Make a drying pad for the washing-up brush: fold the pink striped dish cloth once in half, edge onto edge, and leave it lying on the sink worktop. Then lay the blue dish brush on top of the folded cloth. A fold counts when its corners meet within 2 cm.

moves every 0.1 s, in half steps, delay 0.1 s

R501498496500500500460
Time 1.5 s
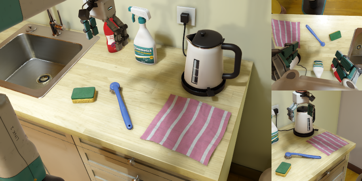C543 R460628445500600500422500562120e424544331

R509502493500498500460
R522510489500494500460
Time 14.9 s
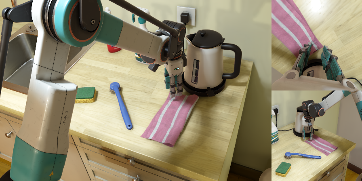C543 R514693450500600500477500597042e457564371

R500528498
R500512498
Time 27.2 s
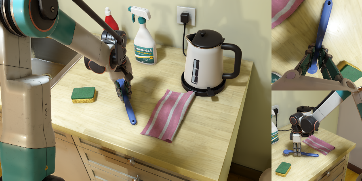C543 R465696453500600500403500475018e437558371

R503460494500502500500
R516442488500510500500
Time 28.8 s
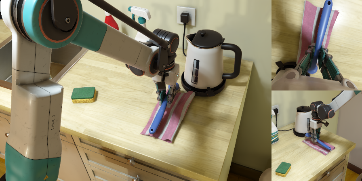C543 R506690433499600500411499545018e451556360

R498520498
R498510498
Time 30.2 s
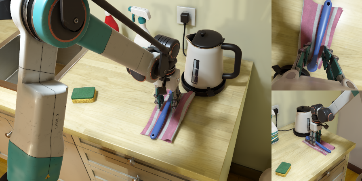C543 R506693433500600500411499545046e453557362

R479430503
R469426505
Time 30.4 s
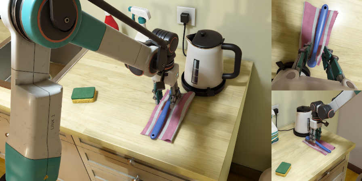C543 R505686433500600500411499545046e450555359

R460426508
R456434509
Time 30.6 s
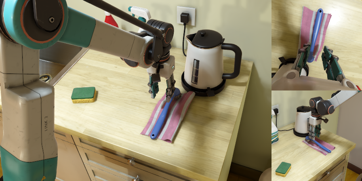C543 R501678434500600500411500545046e445552355

R456444509500500500500
R464460509
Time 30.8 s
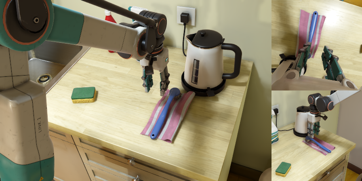C543 R496671435500600500411500545046e441550351

R475472504
R488486500
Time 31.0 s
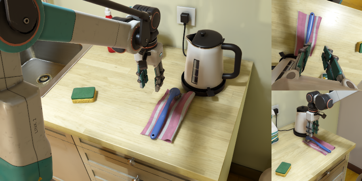C543 R493668436500600500411500545046e438548348

hold
hold
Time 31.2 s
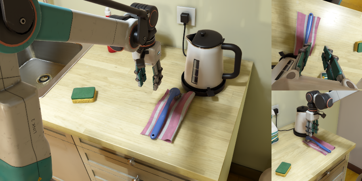C543 R492667436500600500411500545046e437548347

hold
R500496498
hold
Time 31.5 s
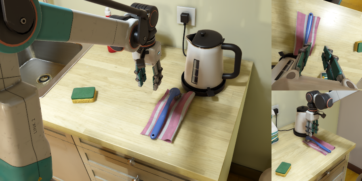C543 R492667436500600500411500545046e437548347

hold
hold
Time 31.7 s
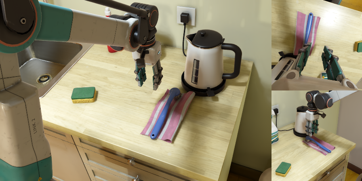C543 R492667436500600500411500545046e437548347

hold
hold
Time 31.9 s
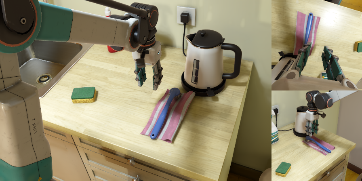C543 R492667436500600500411500545046e437548347

hold
hold
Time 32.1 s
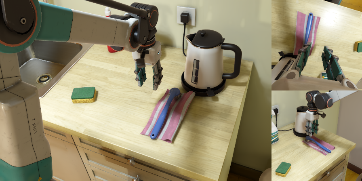C543 R492667436500600500411500545046e437548347

hold
hold
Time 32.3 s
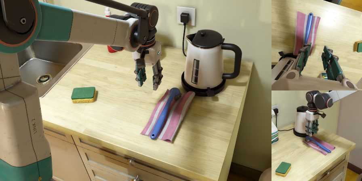C543 R492667436500600500411500545046e437548347

done
